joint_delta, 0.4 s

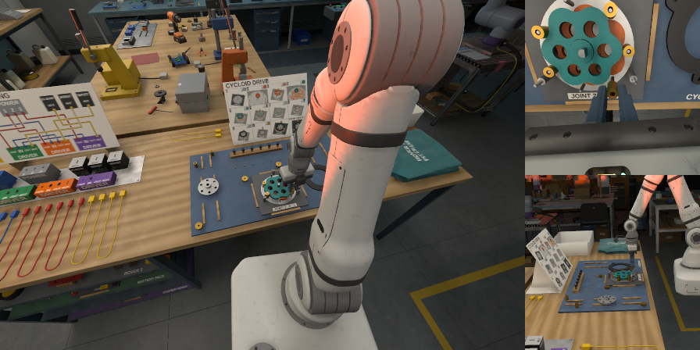R joints 4 17 138 0 26 -15, 406 -23 87, 0 0 -100, 19 -98 0, 15. Torso joints 544. Base. Head -6 52. Camera -2 142 708, 61 -7 -79, -11 -99 0

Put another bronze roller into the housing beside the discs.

R500507501500491500485 B500500500
